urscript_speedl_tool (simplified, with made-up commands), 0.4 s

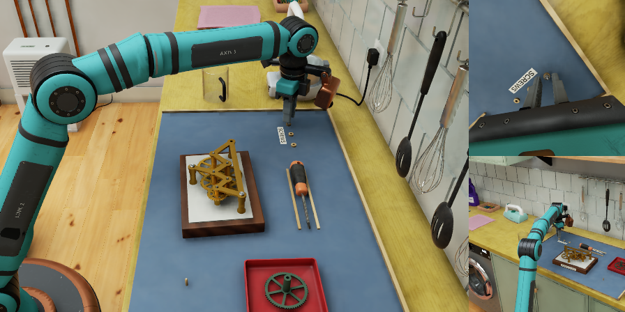R 153 650 1039, 0 100 0, 46 0 89, 20. Camera 694, 0 61 80, 100 -1 0

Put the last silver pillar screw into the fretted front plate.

speedl(in_tool([0.000, -0.001, 0.020, 0.00, 0.00, 0.00]), a=5)
rq_move(208)
